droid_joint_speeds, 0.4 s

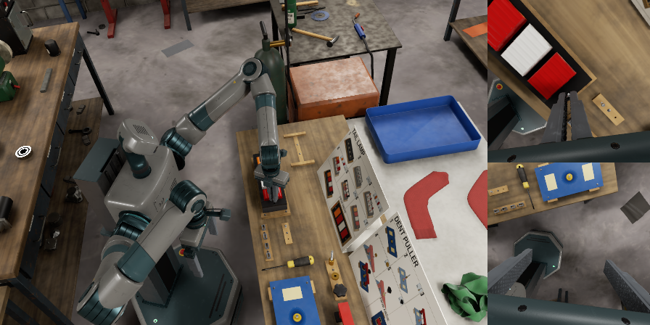R joints 148 48 -101 100 -44 115 -122, 417 -299 446, 0 0 -100, 0 -100 0, 128. L joints 129 34 -128 124 112 -63 151, 489 173 100, 0 0 -100, 98 -22 0, 7. Torso joints 628. Base. Camera 805 -856 1541, -25 62 -75, 96 26 -11

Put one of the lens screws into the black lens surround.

[0.00, 0.00, 0.00, 0.00, 0.00, 0.00, 0.00, 0.00, -0.04, -0.01, -0.02, 0.02, -0.06, 0.04, 0.04, 1.00, 0.000, 0.000, 0.000, 0.000]
